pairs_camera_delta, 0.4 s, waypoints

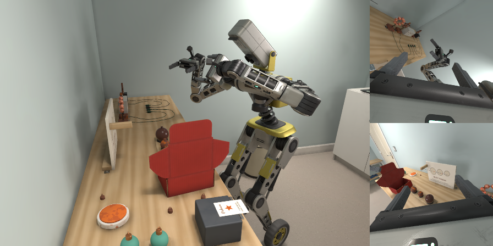R -33 -306 1409, -59 44 -68, -81 -29 52, 110. L 89 -253 1152, -55 -20 81, 48 -87 10, 110. Base. Camera 585, -1 -93 -36

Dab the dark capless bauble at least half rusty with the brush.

R: position x=+0 y=-1 z=+0 | L: position x=-1 y=+72 z=-33 rotation rx=-37.2 ry=-1.1 rz=+7.8
